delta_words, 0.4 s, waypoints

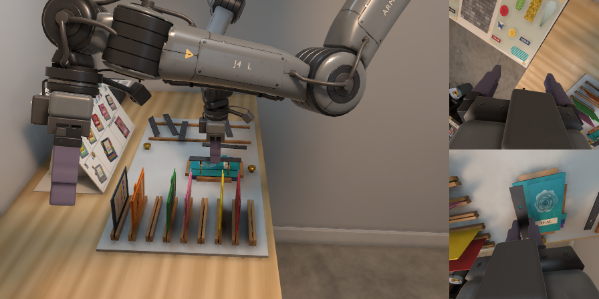R -5 594 1046, 0 100 0, 1 0 100, 21. L -201 319 472, -10 93 -36, -30 31 90, 94. Base. Camera 1496, 2 48 88, 100 -4 0

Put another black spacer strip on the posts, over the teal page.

R right 2 down 4 near 1 tipaway 0 close 21 L right 0 tipaway 0 B500500500
